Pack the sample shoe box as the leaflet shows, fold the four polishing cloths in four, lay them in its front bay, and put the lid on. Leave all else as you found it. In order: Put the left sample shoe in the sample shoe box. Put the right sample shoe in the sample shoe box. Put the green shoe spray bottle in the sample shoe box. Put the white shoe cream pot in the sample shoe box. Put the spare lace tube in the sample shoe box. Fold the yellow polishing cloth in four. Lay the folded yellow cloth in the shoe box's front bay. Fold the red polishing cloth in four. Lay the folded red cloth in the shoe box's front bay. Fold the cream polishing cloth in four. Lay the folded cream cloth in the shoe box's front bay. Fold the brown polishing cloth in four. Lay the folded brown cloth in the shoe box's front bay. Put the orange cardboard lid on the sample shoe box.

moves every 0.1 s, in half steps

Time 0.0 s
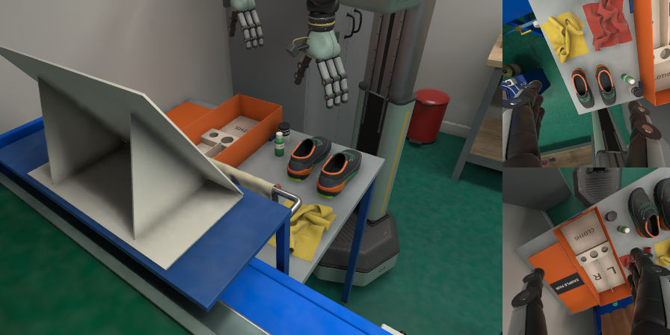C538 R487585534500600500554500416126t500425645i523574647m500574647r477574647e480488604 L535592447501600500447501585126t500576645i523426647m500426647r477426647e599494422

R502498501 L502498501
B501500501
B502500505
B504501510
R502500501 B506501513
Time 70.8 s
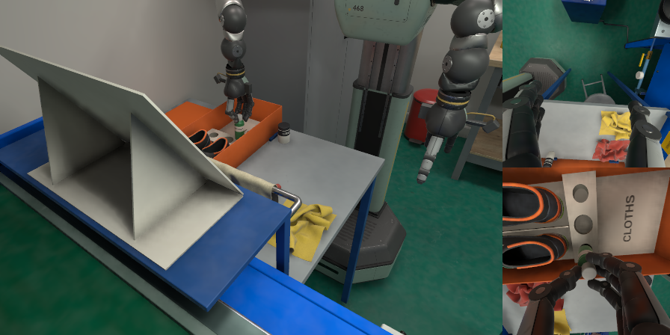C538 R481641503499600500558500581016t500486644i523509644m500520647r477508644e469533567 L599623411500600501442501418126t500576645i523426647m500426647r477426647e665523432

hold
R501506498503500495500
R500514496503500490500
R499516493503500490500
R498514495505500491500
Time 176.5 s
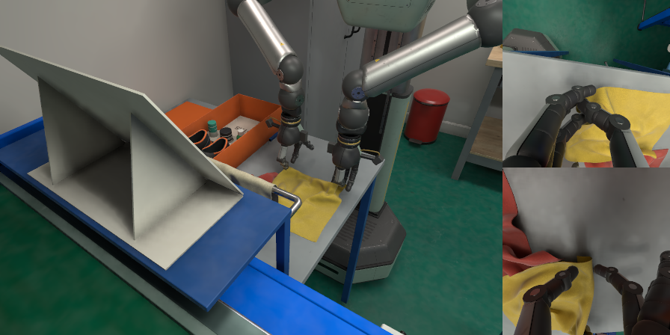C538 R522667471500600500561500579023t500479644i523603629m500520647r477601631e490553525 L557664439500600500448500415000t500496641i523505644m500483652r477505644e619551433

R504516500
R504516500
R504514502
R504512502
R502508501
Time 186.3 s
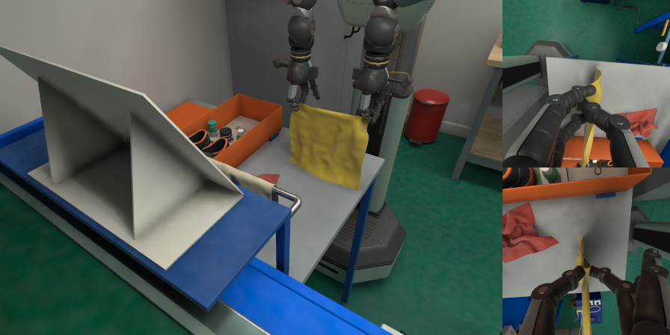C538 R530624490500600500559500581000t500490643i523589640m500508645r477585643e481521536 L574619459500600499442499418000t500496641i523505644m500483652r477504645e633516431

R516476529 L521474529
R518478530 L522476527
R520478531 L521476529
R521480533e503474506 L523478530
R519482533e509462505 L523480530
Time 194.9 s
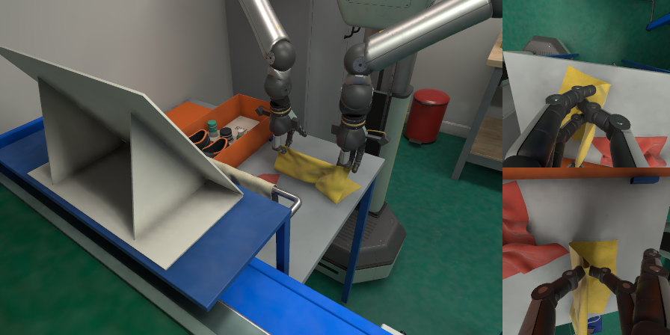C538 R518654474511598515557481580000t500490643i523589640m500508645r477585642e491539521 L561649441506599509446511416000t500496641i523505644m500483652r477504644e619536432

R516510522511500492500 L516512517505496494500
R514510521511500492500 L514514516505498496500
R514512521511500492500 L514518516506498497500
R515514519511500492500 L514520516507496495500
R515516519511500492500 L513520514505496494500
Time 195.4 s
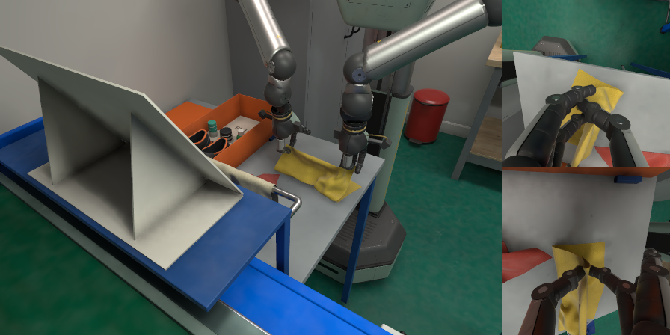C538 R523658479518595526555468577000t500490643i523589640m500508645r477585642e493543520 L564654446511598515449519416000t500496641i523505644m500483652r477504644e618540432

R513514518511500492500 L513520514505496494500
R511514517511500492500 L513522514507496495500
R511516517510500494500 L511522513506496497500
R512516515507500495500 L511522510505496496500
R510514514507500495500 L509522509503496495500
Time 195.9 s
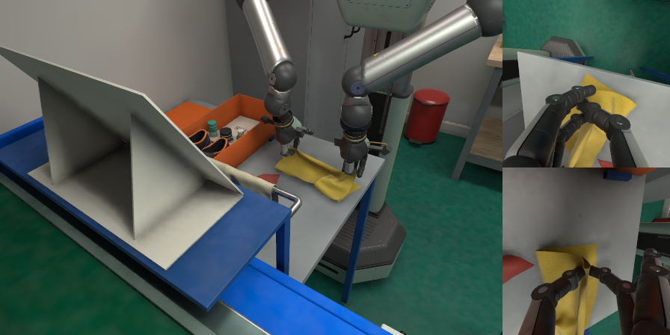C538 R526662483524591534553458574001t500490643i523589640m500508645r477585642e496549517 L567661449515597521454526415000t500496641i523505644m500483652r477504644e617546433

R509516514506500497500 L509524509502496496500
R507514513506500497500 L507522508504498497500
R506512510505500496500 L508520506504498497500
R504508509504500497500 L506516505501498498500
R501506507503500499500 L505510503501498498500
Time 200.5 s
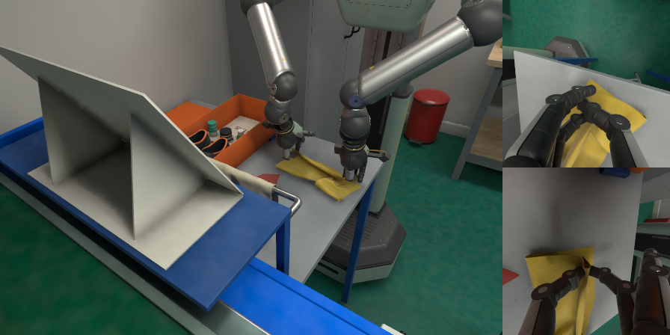C538 R528666485527588539551453572001t500490643i523589640m500508645r477586642e500553515 L569667450517596524456529415000t500496641i523505644m500483652r477504645e615551434

R502498505 L503498504
R504498509 L504498505
R505498512e500494500 L506498505
R507498513501500498500 L505498507
R507498513 L505498507
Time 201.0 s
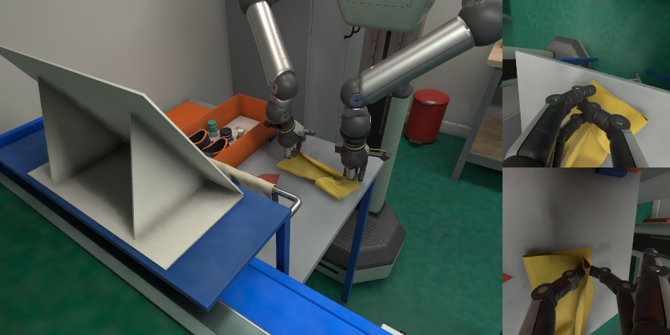C538 R529666487528588539551452571001t500490643i523589640m500508645r477586642e499552516 L569667452517596524456529415000t500496641i523505644m500483652r477503645e615551434

R507498513 L503500506
R508498511503500499500 L503500506498498499500
R506498510
R504500509 L504498505
L504500502499500502500
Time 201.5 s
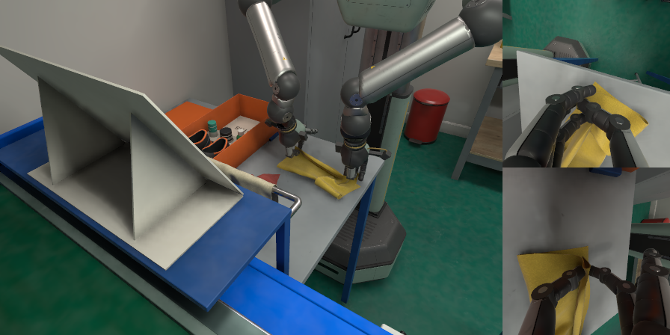C538 R530667489528587540551451571001t500490643i523589640m500508645r477586642e498553516 L570667453517596524457529415000t500496641i523505644m500483652r477503645e616551434

R501502503497500501500 L502502501496500503500
R499504502496500503500 L500504500
R497506501496500503500 L498504499497500501500
R496508498496500503500 L499504497496500503500
R496508498495500504500 L499506497496500503500
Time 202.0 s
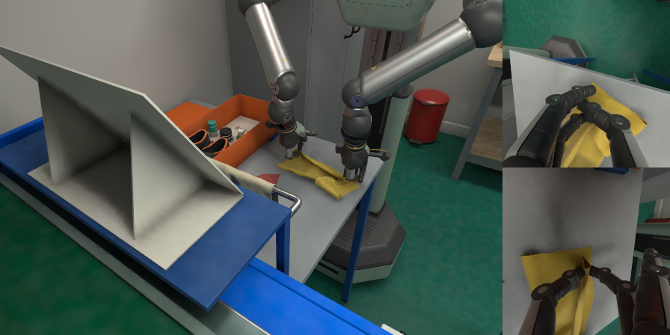C538 R530669488527589538551454572001t500490643i523589640m500508645r477586642e498553517 L569668452515597521456526414000t500496641i523505644m500483652r477503645e616552434

R498508499495500504500 L499506497496500503500
R496506498494500503500 L498504499496500503500
R496506498490500506500 L500504500494498503500
R496504498489500508500 L499504497494498503500
R498504499489500508500 L498502499495500504500
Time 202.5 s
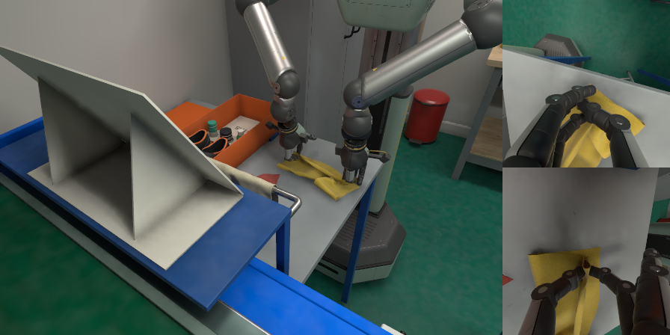C538 R529671487522593531554462575001t500490643i523589640m500508645r477586642e496553518 L569670451512598517456521413000t500496641i523505644m500483652r477503645e617552434

R496502498489500508500 L500502500495500504500
R496502498489500508500 L500502500494500503500
R498500499489500508500 L501502498494500503500
R498500499490500506500 L501502498495500504500
R498498499491500504500 L500502500496500503500
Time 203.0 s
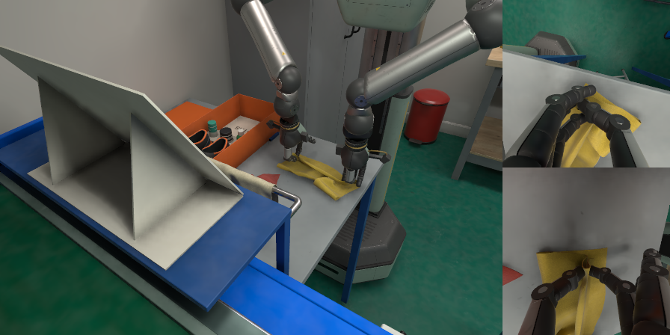C538 R528671486516596522556473578001t500490644i523589640m500508645r477586642e493552521 L568671450509599512455515412000t500496641i523505644m500483652r477503645e619552433

R498498499494500503500 L502500501496500503500
R500498500496500503500
hold
hold
R499500502
hold
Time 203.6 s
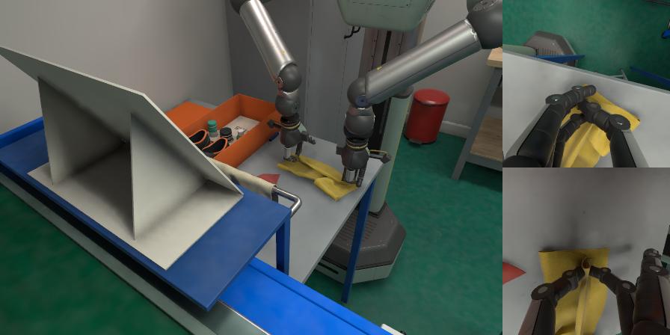C538 R528671485514597520556476579001t500490644i523589640m500508645r477586642e492551522 L568671450508599511454514412000t500496641i523505644m500483652r477503645e619552433

hold
hold
hold
R501498503
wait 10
R501498503499500502500
R502498505496500503500 L501500503497500501500t500496499
R502498505495500504500 L503500504t500501500i500496500m500518492r500498500
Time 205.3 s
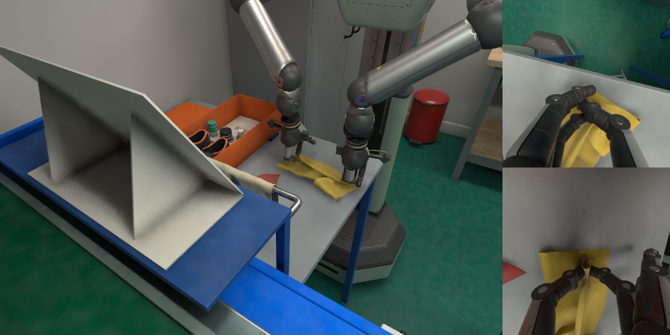C538 R528671485513597518557478579001t500490644i523589640m500508645r477587641e492551522 L568671450507599510454513412000t500496641i523505644m500483652r477503645e619552433

R502500505495500504500t500505498r500503498 L503500504497498501500t500504502i500495501m500517493r500497501
R503500506494500503500t500503499i500503497m500495498r500504497 L503500504496498503500t500511503i500490502m500511494r500491501
R505500507493500505500t500498500i500505497m500501500r500508494 L503500504496500503500t500509504i500494502m500514495r500495502
R506498505493500505500t500493501i500512491m500507502r500514489 L503498504496500503500t500513504i500493501m500511494r500492501
R504498505493500505500t500495501m500505502r500513490 L503498504496500503500i500497501m500512494r500495501e496492500
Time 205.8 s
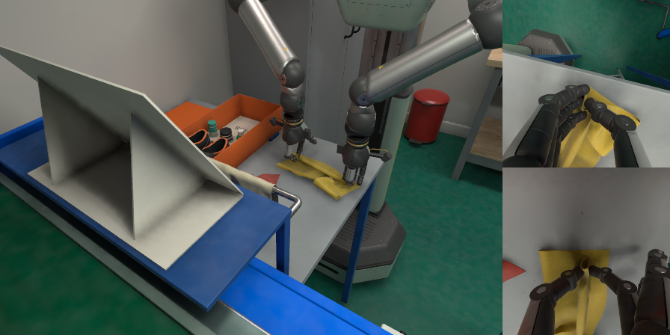C538 R529672486509599512558485580007t500487644i523596635m500511646r477593637e490551524 L568671451505600507455509411000t500508645i523495646m500490648r477494647e620552432

R503500506493500505500t500493501i500509493m500508501r500511491 L503498504496500503500t500511501i500494500m500507494r500494500e493494501
R503500506493500505500t500497501i500505496m500503501 L500498504496500503500t500506501i500498500m500506496r500498500
R505500507493500505500t500495500m500505500r500506494 L502498505496500503500t500507500i500495500m500500497r500496500
R504500505493500505500t500498500m500502500r500504496 L503498504496500503500t500503500m500497500r500498500
R504500505494500503500t500495500m500505500 L503498504496500503500t500502499i500494500m500491502r500495500
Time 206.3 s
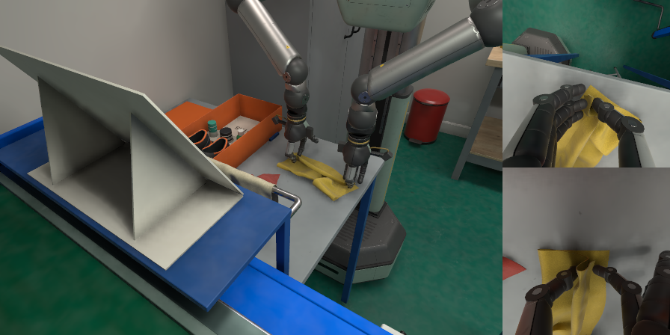C538 R529672487504600506558493581019t500481645i523602629m500518647r477598633e489551525 L569671451503600504454505411006t500517646i523489646m500493644r477489647e621551432

R503498506494500503500t500498500m500501500r500504496 L503500504t500498499i500497500m500493503r500497500
R503498506495500504500t500496500m500504500r500504496 L503500504497500501500t500501499i500495500m500491502r500495500
R501500503496500503500t500495500m500505500r500506494 Lt500505499i500493500m500491501r500492500
L501498503t500506500i500493500m500492501
Rr500504496 Lr500495500
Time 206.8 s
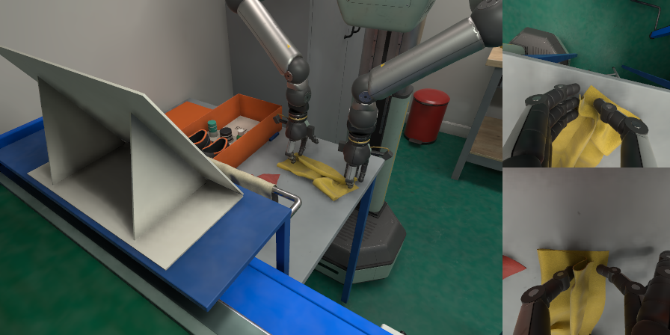C538 R530672488502600503558497581031t500475645i523603629m500524647r477599632e488551526 L569671452502600503454504411023t500521645i523481646m500481646r477481647e621551432

Rm500501500r500504496
hold
Rr500504496 Li500499500
hold
R501496503 L502496501
R501488503499500502500 L502490501499500502500
R502478501r500504496 L502482501496500503500
R502468501496500503500 L504472502496500503500
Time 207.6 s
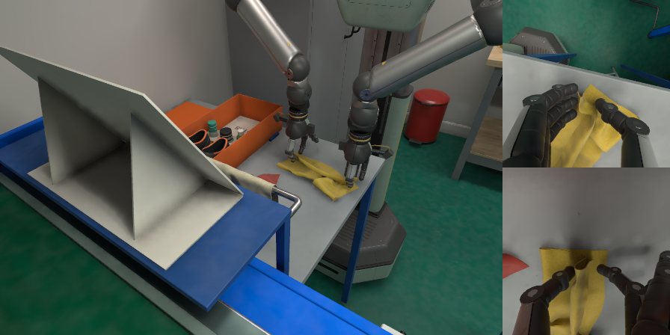C538 R530670488501600502558498581032t500474645i523603629m500524647r477598633e488549526 L569669451501600501454502411025t500522645i523479646m500479647r477479647e622550431

R500460504496500503500 L505464503496500503500
R497456505e494468503 L505460498498504504500
R493452505499500502500r500506494e493464505 L506458497499506502500
R489452508e485466515 L508456493500506500500
R483452511r500504496e484468519 L512458490500506500500
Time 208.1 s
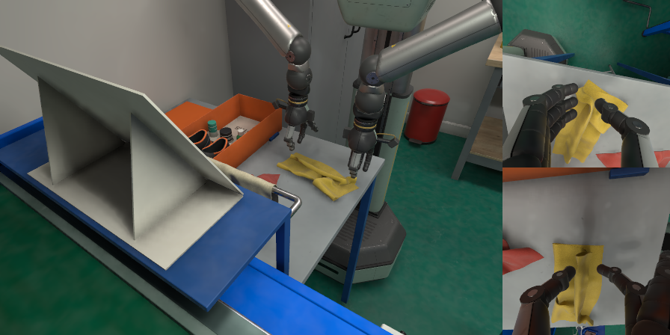C538 R528658489499600500558500581032t500474645i523603629m500524647r477599633e485541529 L570659450499600500451500413025t500522645i523479646m500479647r477479647e626542429

R479454514r500504496e483464523 L514460487500508500500
R476456517 L517460484500508500500
R470456518r500504496 L519460481500508500500
R466458518 L520462479500506500500
R467464521 L520468479500506500500
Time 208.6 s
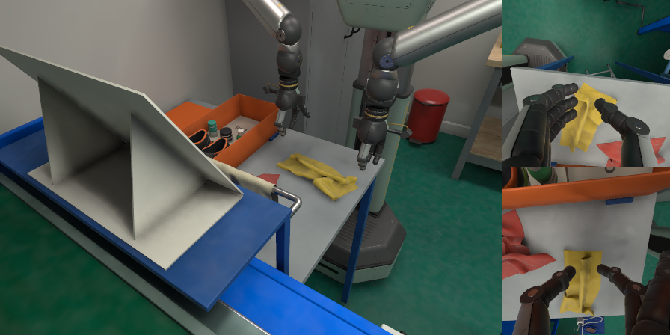C538 R520646493499600500558500581032t500474645i523603629m500524647r477598633e479531537 L575648445499600500445499416025t500522645i523479646m500479647r477479647e634535428

R467468521 L519472481501506498500
R473476517r500504496 L515478483499504497500
R480484512 L512484486498504499500
R492492507
R498496504 L504496500
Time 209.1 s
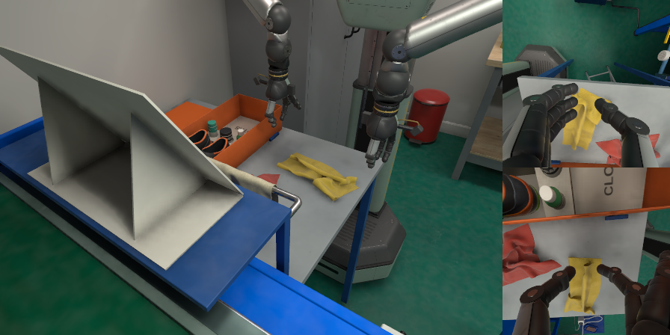C538 R514641496499600500558500581032t500474645i523603629m500524647r477598633e475527545 L578643441500600500442500419025t500522645i523479646m500479647r477479647e639531427

Rr500506494
hold
Rr500504496 Lt500501500m500499500r500499500
Rr500504496 Lt500508502i500489503m500492502r500488503
Lt500525505i500463504m500475504r500467505
Rr500504496 Lt500538503i500436493m500459502r500442496
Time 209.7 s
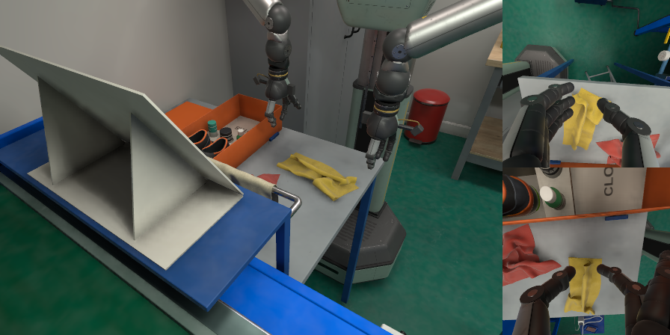C538 R513641496499600500558500581032t500474645i523603629m500524647r477598633e475527545 L578643441500600500442500419042t500530647i523466650m500470649r477466650e639531427

Lt500543499i500434481m500457498r500440486
Lt500531496m500470495r500459484
Lt500518496m500485496r500479488
Rr500504496 Lt500511496i500491493r500487491
Lr500490492
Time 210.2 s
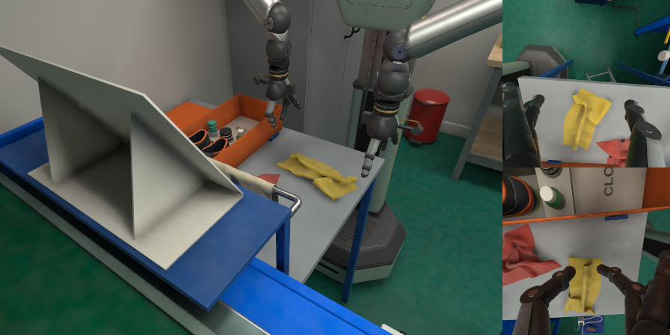C538 R514641496499600500558500581032t500474645i523603629m500524647r477598633e475527545 L578643441500600500442500419126t500571646i523400631m500427647r477404635e639531427

Lt500503499m500501500r500493494
L499500502m500501500
R502498501r500504496 Lt500498500m500501500
R504500500 L498502504500498500500m500502501
L497502505t500495502i500501500m500508503r500503502
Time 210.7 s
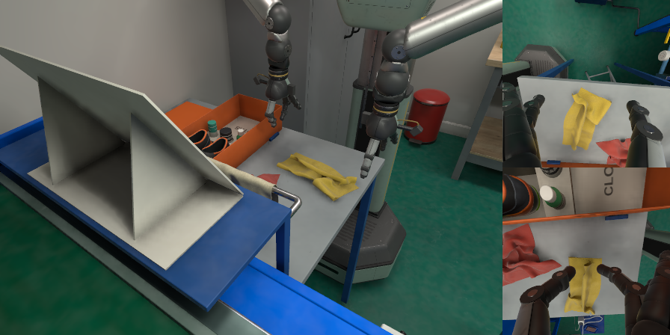C538 R514641496499600500558500581032t500474645i523603629m500524647r477598633e476528544 L578644441500600500442500418126t500573645i523399630m500428647r477398629e639532427

R506502501 L497504505500498500500t500499500i500499499m500503500r500499500
R506502501498500499500m500499500r500505496 L497504505t500496499m500502499
R508502502t500501500r500504496 L495504506500498500500t500498499m500500498r500498499
R508504502r500505496 L494506508t500497499m500502499
R509506500t500503499i500499501m500495498r500503497 L494506508500498500500t500497499m500504499
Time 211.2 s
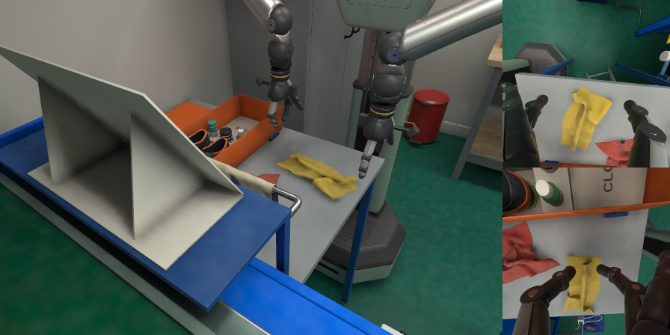C538 R515642496500600500558500581031t500475645i523603629m500523647r477599632e476528544 L576645442500600500444500417118t500569645i523400631m500434647r477397629e637533428

R509506500t500501500i500500499m500499500 L495508506t500495500m500504500
R511506501i500500499r500504496 L495508506499498502500m500505500
R511508501i500501499m500501501r500503497 L495508509t500496500m500505500e488500501
R511510501r500503498 L495508509500498500500t500493500m500505500e486502502
R511510501t500501500r500503497 L494508508t500491500m500505500
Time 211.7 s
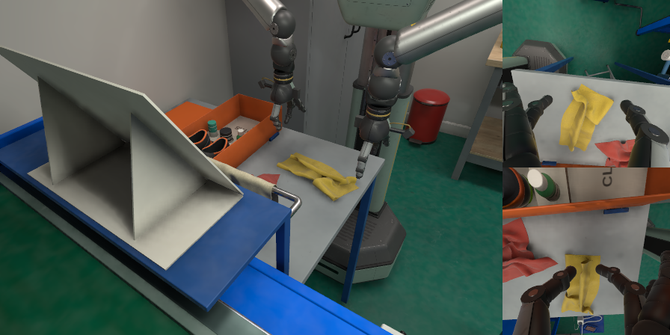C538 R518644495500600500558500581029t500476645i523603628m500522647r477599632e477530541 L575648444500600500445500416103t500562645i523400631m500441647r477397629e634534428

R510510503r500503497 L493510510500498500500t500491500m500505500
R511508501 L491508509500496500500t500492500m500505500
R512512502 L493510510t500494500m500505500
R512512502t500501500m500499500 L493510510t500494500m500505500
R512512502t500503499i500499501m500495498r500499501 L494510508500498500500t500494500m500505500
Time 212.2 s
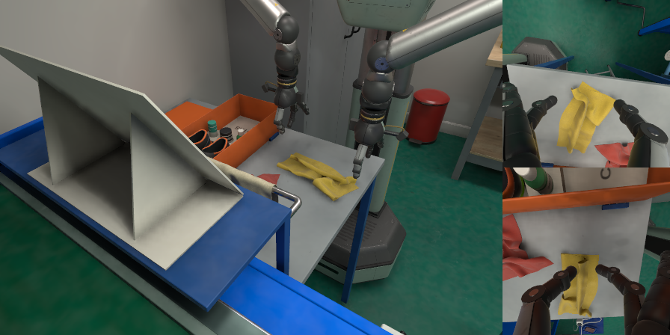C538 R521647496500600500558500581028t500477645i523603629m500522647r477602629e478533539 L572651446500600500447500415086t500552645i523399631m500448647r477397629e630537428

R512512502t500501500m500499500r500501500 L493510510t500494500m500505500
R511512501t500502499m500497499r500500501 L493512510500498500500t500494500m500505500
R513514500t500505499i500496504m500493498r500496503 L493512510t500494500m500505500
R513514500t500500501i500500499m500499500r500499500 L491512509499498502500t500494500m500505500
R513514500t500503499i500498501m500496499r500499501 L491510509t500494499m500505500
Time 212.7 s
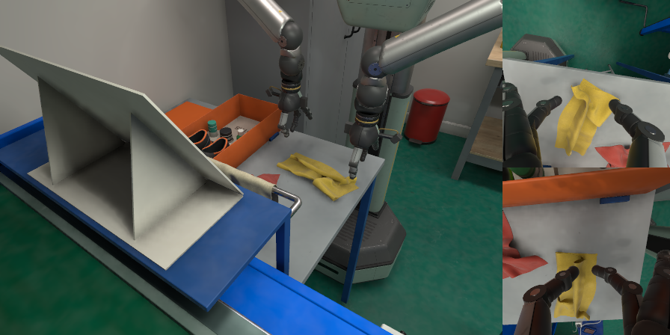C538 R524652495500600500558500581018t500480644i523600631m500516645r477600631e479536536 L570654448500600500449500414071t500544645i523399631m500455646r477397629e627539429

R512514502498498499500t500499500i500502498m500502501r500503498 L493512510500498500500t500494499m500505500
R514516503t500500501m500502501 L492512511t500496500m500506500
R514518503500498500500t500499501 L489512512t500496500m500505500
R515522501 L490514511t500495500m500506500
R518524500500498500500t500501500m500498500e515516481 L490516511t500495500m500505500
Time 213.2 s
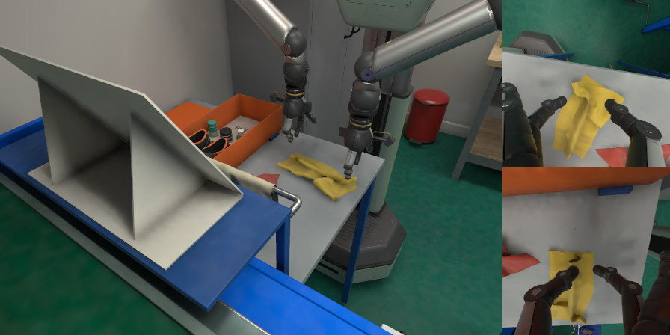C538 R527657495500600499557500582021t500479645i523602629m500518646r477603629e481540534 L567658450500600500449500414057t500537645i523399631m500463646r477397629e623543430

R519526503t500505499i500496503m500492498r500497502 L489516512t500495500m500505500
R517526502500498500500t500501500i500501500m500499500r500499500 L489516512t500495500m500505500
R514524503500498500500m500502501r500501499 L490514511t500495500m500505500
R512518502500498500500 L493510510t500495500m500505500
R511512501 L495506506t500496500m500505500
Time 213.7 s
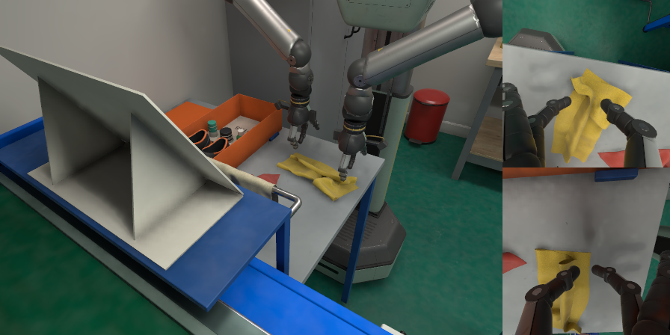C538 R531664495500600500555500583018t500481645i523603629m500516646r477603629e484545530 L564663453500600500449500414043t500531645i523399631m500470647r477397629e619546432

L498504504m500504499
Lt500493499i500501500m500509498r500503502
Lt500499500i500498498m500501500r500501500
Lt500496499i500498498m500506499r500501501
Rm500501500 Lt500502500i500497498m500497501r500498498
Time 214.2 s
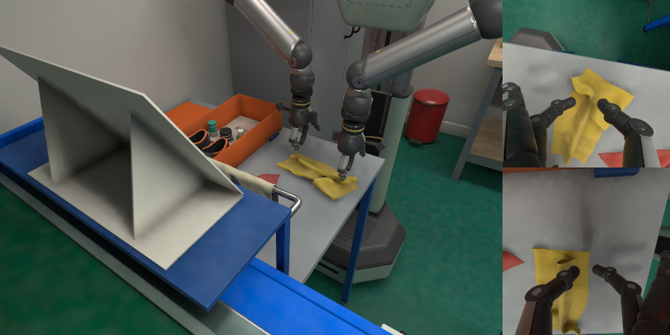C538 R532664495500600500555500583018t500481645i523603629m500517647r477603629e484545529 L563663453500600500449500414032t500526645i523401633m500477646r477399630e619547432

R498498495 L501498503
R498498487t500498500m500502500 L499498502i500496496
R495498479m500502500 L498500504i500497497
R495498475 L498502504i500498498
R494498472t500497500m500503500 L495504504
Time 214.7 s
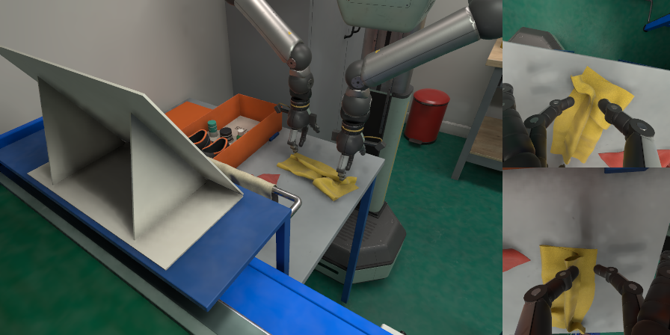C538 R531664491500600500555500583022t500479645i523603629m500519647r477603629e485545528 L563664453500600500449500414036t500527644i523398629m500474646r477398629e618547432

R494498472t500498500m500502500 L495506504
R494498477t500495500m500504500 L498506504
R495498479t500498500m500501500 L499508502
R498498486t500496500m500504500 L499508502
R500500491t500496500m500504500 L501508503
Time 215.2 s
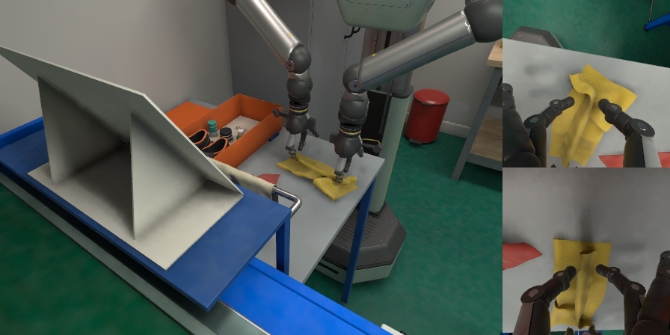C538 R529664484500600500555500583030t500475645i523603629m500523647r477603629e487545526 L562666454500600500449500414036t500528644i523397629m500474646r477398629e617549433

R500508496t500497500 L501510503
R501516498 L502512501
R503522499 L502514501
R500524500 L501512503
R500520500 L501510503
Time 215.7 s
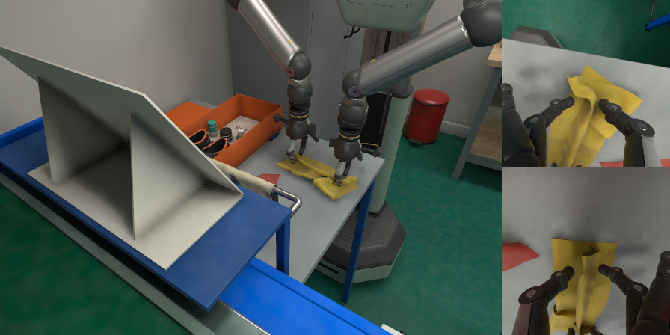C538 R529669483500600500555500583036t500473645i523603629m500526647r477603629e489549525 L562670454500600500449500414036t500528644i523397629m500474646r477398629e616551434

R502514501 L502506501
L502502501
R501502503
hold
hold
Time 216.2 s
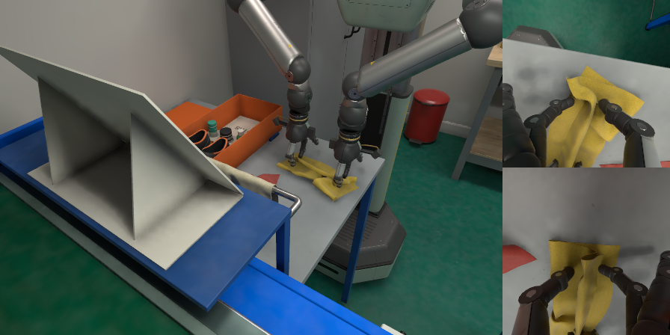C538 R529671483500600500555500583036t500473645i523603629m500526647r477603629e489551524 L562671454500600500449500414036t500528644i523397629m500474646r477398629e616552434

Rm500499500 Lt500499500m500501500
Rt500501500 Lt500498500i500501501m500504499r500500501
Rt500502500m500498500 Lt500500501i500499500m500501500
Rm500497499
Rt500505499i500497503m500492498r500497503 Lt500497499i500502501m500504499r500502501
Rt500501500i500499500m500499500r500499500 Lt500498500i500501501m500500501r500500499
Rt500503499i500499501m500496499r500499501 Li500499499m500501500r500499499
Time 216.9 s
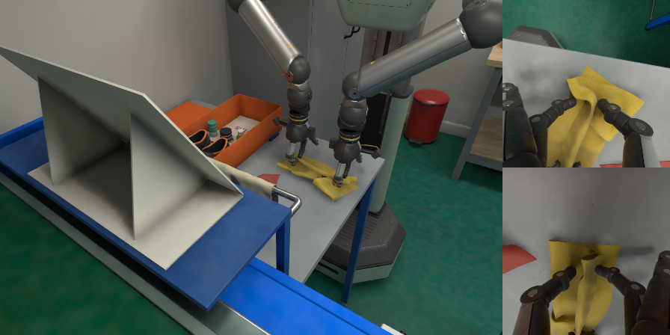C538 R529671483500600500555500583027t500476644i523602630m500521646r477602630e489551524 L562671454500600500449500414030t500526645i523400632m500478646r477399630e616552434

Rt500500501i500501499m500502501r500501499 Lt500495499i500499499m500505499r500501501
Rt500501501m500500501 Lt500498500i500498498m500502500r500499500
Rt500499500 Lt500499500
Rt500504499i500501499m500494499r500501499 Lt500496499i500498498m500505499r500502501
Rt500502500i500502498m500499500r500502498 Lt500498500i500497497m500501500r500501500
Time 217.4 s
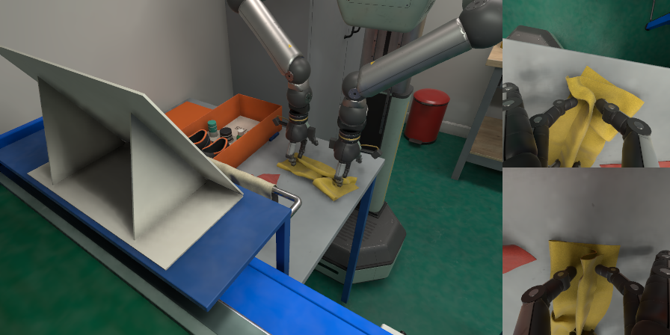C538 R529671483500600500555500583026t500477645i523601631m500520647r477601631e489551524 L562671454500600500449500414025t500523644i523400632m500480646r477398630e616552434

Rt500503500i500501499m500497499 Lt500498499i500497498m500503499r500501500
Rt500501500i500503497m500501500r500503497 Lt500501501m500498501r500498498
Lt500499500m500501500r500499499
Lt500496499i500501501m500506498r500500501
Lt500492498i500506505m500512496r500503503
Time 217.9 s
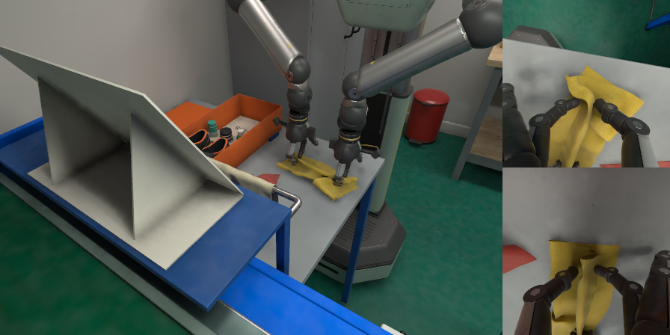C538 R529671483500600500555500583023t500479645i523601631m500519646r477600631e489551524 L562671454500600500449500414020t500521644i523398630m500483645r477398629e616552434

Lm500510497r500506505
Rt500501500i500502498m500499500r500502498 Li500506505r500506505
Lt500495499i500506505m500505499r500506505
Rt500504499i500501499m500494498r500501499 Lt500497500i500507505m500502501r500506505
Rt500502500i500503497m500498500r500503497 Lt500499501i500504503m500499502r500507505
